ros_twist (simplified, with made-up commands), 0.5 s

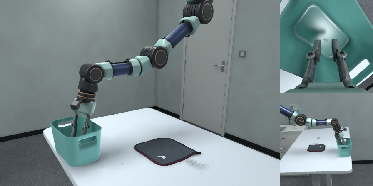R 444 -482 83, 19 -20 -96, -2 -98 20, 24. Base. Camera 1181 -188 420, -97 -8 -23, -9 100 0

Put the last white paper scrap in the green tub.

twist: {linear: {x: -0.001, y: 0.010, z: 0.103}, angular: {x: 0.00, y: 0.00, z: 0.00}}
gripper: {position: 0.024}
cmd_vel: {linear: {x: 0.000, y: 0.000}, angular: {z: 0.000}}
